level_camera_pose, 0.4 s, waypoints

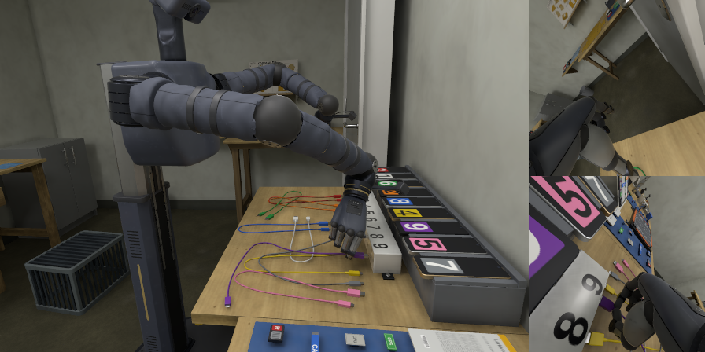R 175 409 705, -22 97 6, -27 0 -96, 0, tips 17 38 107, 19 51 109, 7 45 64, -10 42 57, -22 41 52. L 186 288 1285, -19 98 -2, 10 0 -100, 71, tips 15 12 123, 15 -104 124, 6 -43 74, -10 -40 67, -21 -39 60. Base. Camera 432, -1 28 96, 100 5 0
R544602426478597506473500404000t500500500i500500500m500500500r500500500l500500500 L546572571481598498510500400071t500500500i500500500m500500500r500500500l500500500 B500500500

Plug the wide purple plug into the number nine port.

R547602426477597506471499404000t504526480i506477478r500500499 L546572571481598498510500400072i500498500r500500501
